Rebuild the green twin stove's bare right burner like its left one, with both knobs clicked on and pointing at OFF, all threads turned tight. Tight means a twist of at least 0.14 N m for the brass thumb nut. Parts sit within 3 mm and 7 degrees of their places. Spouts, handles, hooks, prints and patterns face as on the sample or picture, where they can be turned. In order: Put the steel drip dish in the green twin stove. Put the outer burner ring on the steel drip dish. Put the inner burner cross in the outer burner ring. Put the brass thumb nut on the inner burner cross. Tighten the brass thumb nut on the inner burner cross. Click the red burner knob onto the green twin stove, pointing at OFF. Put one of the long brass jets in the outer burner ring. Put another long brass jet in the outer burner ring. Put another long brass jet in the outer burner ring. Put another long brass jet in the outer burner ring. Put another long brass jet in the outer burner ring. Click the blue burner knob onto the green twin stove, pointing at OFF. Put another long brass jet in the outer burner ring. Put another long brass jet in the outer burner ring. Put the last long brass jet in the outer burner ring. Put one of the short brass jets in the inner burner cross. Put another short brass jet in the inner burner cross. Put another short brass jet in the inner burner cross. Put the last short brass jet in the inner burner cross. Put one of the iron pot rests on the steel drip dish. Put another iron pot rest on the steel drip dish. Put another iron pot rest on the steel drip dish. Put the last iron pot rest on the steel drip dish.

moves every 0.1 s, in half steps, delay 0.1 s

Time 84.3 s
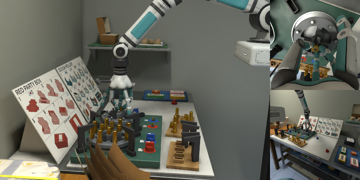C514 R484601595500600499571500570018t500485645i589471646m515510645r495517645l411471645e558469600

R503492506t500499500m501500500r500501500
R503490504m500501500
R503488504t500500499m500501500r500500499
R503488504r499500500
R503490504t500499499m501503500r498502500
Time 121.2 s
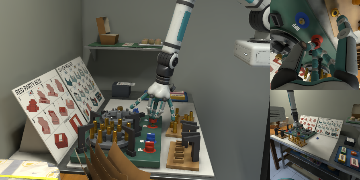C514 R520606582479598502491500400005t500489646i589471645m505509646r493508646l400468640e570450589

R502510502
R502510502
R502510502
R502510502500500498500
R502504502
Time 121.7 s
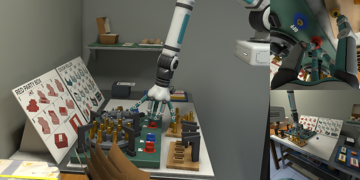C514 R521609581479598502490500400005t500488646i589471645m505509645r493508646l400468640e568452588

R502500502500500500500
Rm491481485
hold
hold
R503506504
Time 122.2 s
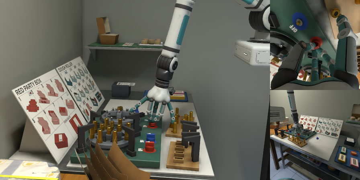C514 R520610581480598502491500400005t500488646i589471645m505508645r493508646l400468640e568453588

R503512504
R503516504
R503522504
R503526504t500525482m489482486r515482484
R503526504
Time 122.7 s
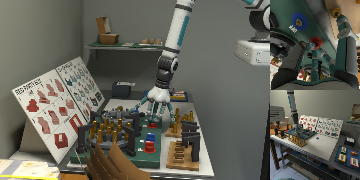C514 R520611581479598502491500400005t500489646i589471645m505509645r493508646l400468640e567454588

R503526504
hold
R503518504
R503512504
R503502504
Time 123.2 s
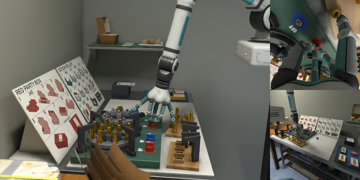C514 R521611581479598502491500400005t500490645i589471645m504509645r493508646l400468640e567454588

R503496504
R503494504
R503492504
R503492504
hold
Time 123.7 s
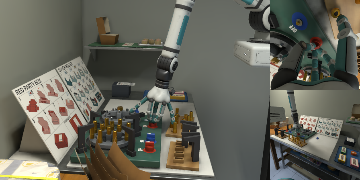C514 R520611581480598502491500400006t500489646i589471645m505510646r493509646l400468640e568453588

Rm488480484
hold
Rt500519488m490485489r511485489
R503496504t500507497m497495497r504495497
R503498504t500499500m501500500r500500499
Rr500500499
Rt500499499m500500499r500500499
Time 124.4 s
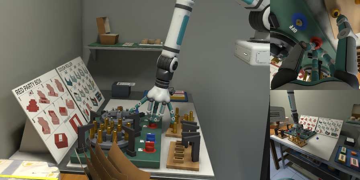C514 R521610581480598502490500400009t500488647i589471645m506511647r492511647l400468640e568453588

R502498502t500499499m501500499r500500499
Rt500497499m502502499r499501499
Rt500496500m503503500r498502500
Rt500497501m503503500r498502500
R502494502t500499500m502501500
R502478502t500499500i511497494m501500500r499501500l494498496
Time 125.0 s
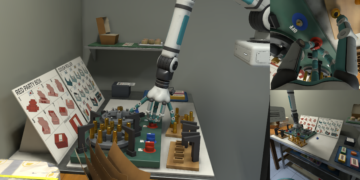C514 R521610582480598502490500400017t500484646i589471645m508515646r491513647l400468640e568453588

R508462501500502498500t500498500i516495490m502500500r499502500l491497493
R529458493499508494500t500496501i516495489m502501501r498502500l491497493
R554464485496516488500i514495490l493498494
R573480478495522483500i509497492
R583496475495526479500i506498495m501501500l496499496
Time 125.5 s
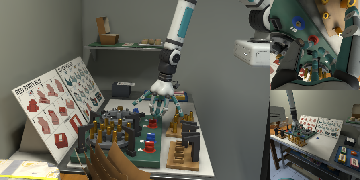C514 R526602580484599502484499401022t500481646i606466635m511515646r489515647l392465634e573446588

R577506477497524478500i504499497
R560510484497518482500
R535512490498510490500
R514514498l494498494
R502512502
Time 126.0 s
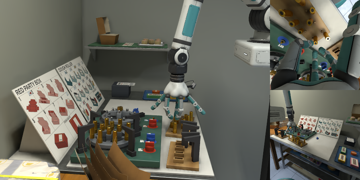C514 R544604574500600501467501406024t500480647i613463629m511516646r488516647l392465634e575445584

R500510502
Rl496499496
Rl496499496
R502498502
hold
R502500502
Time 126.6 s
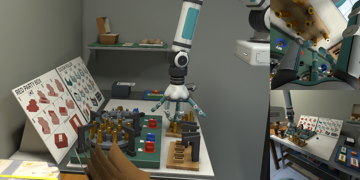C514 R544606574500600500467501406024t500480647i613463629m512516646r488516647l390465632e574446584

R503508504498500500500l496498496
R501516504
R501520504
R502518502t500501500m500499500r501499500l499500499
R502514502t500505500m498496500r503496500
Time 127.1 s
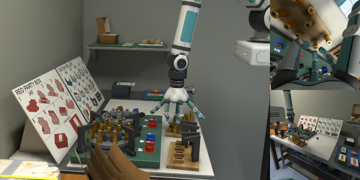C514 R544610575500600500467500406024t500480647i613463629m512516646r488516647l387463629e572449584

R502508502m497496500
R502504502t500505500m497496500r504496500
Rt500505500m497496500r504496500
Rt500505500m497496500r504496500
Rt500502498m499498498r501498498
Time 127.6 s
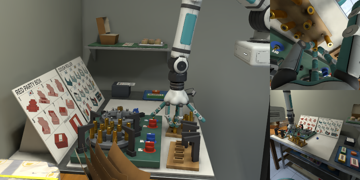C514 R544612575500600500467500406013t500486647i613463629m509512647r492512648l389464631e571451583

Rt500506496i498500502m497496496r503495496l501500500
Rt500509493i495502505m495493494r505493494l504501503
R500496502t500510494i493502506l506502505
R502478502i493502506l505502504
R502456502i494502505l503501503
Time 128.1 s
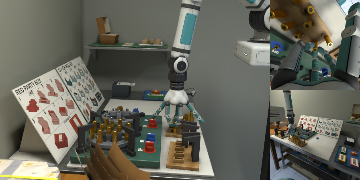C514 R544611575500600500467500406011t500487646i608465634m509511646r492511646l396466637e571451583

R489432506i494502505l502500501
R471418511i495502504l501500500
R442430517l502500501
R415458526m495494496l504502503
R400478530i499500501l506502503
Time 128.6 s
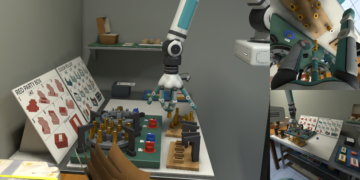C514 R535595577500600500467500406011t500487646i601467639m509511646r492511646l401468640e578440588

R396484531l504501502
R398486531
R400486530l503501502
R413494528
R430504521
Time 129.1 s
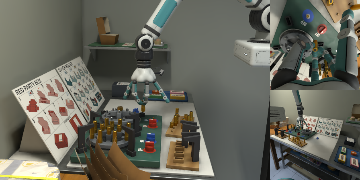C514 R507591585501600500467500406011t500487646i600467640m508511646r492511646l406469643e571448594

R460512515
R487516506
R502516502i499500500r505493495l499500499
R504512499
R502506502i499501501l500500499
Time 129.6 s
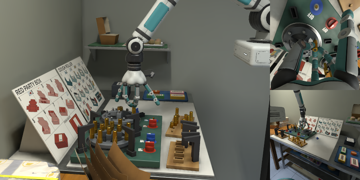C514 R499595587500600500467500406011t500487646i599468640m508511646r492511646l408470644e566455596

Ri496502502l502500500
R502498502l503501501
Ri498500501
Ri497501502
R502502502
R500506502i498501501
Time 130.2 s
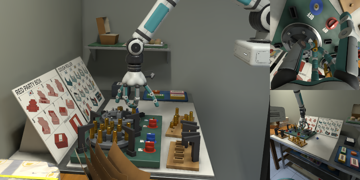C514 R499596587500600500467500406011t500487646i596469642m508511646r492511646l411471645e565455595

R500508502
R500508502
R502510500i499500500
R502510500
R502510502i498501501
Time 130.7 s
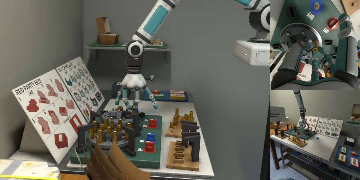C514 R499599587500600500467500406011t500487646i593470644m508511646r492511646l411471645e564457595

R502508502t500505498i499500500m497496498r503496498
R502504502t500501500i501500500m500499500r500499500
Rt500499500m500501500r500501500
Rm500501500r500501500
R502498502t500499499m501501499r499501499
